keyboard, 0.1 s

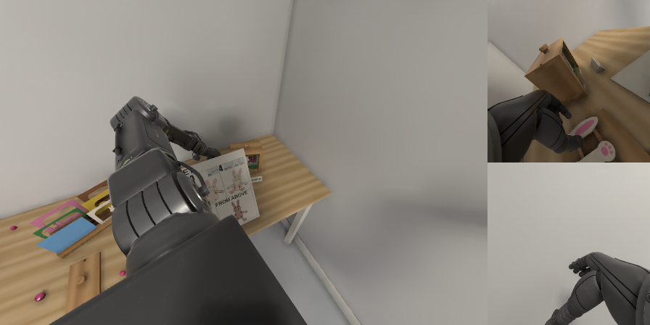R 562 121 -39, 27 21 94, 96 -5 -27, 81, tips 13 -10 103, 18 89 104, 3 90 105, -11 90 102, -24 88 86. L -140 624 580, 6 99 -11, -88 0 -48, 20, tips 13 -17 105, 12 -62 105, 5 -37 62, -8 -33 55, -18 -33 50. Base. Head 56 46. Camera 669, 0 72 69, 100 0 0

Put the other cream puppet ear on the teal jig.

L> f7 s1
